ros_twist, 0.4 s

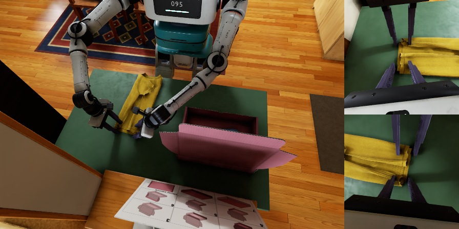R 576 -224 16, -5 24 -97, 100 -3 -6, 46. L 583 -122 19, 2 -56 -83, -99 -9 4, 47. Base. Camera 927 180 903, -46 -15 -87, -22 97 -5

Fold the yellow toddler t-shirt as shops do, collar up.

right_twist: {linear: {x: -0.008, y: 0.000, z: 0.000}, angular: {x: 0.00, y: 0.00, z: 0.00}}
right_gripper: {position: 0.038}
left_twist: {linear: {x: -0.009, y: 0.000, z: 0.000}, angular: {x: 0.01, y: -0.01, z: 0.00}}
left_gripper: {position: 0.033}
cmd_vel: {linear: {x: 0.000, y: 0.000}, angular: {z: 0.000}}
